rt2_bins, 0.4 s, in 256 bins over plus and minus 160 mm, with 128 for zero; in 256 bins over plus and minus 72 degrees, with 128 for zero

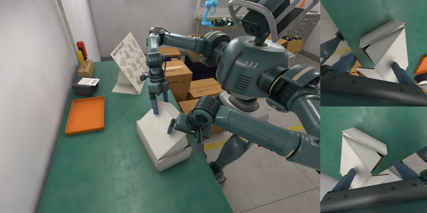R 440 -81 148, -1 34 -94, -77 -60 -21, 110. L 443 111 148, -4 -33 -94, 75 -63 19, 110. Base. Camera 721 394 632, -38 -65 -66, -88 48 3

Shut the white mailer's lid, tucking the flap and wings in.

0 132 129 141 128 167 124 0 132 127 141 130 165 132 0 128 128 128
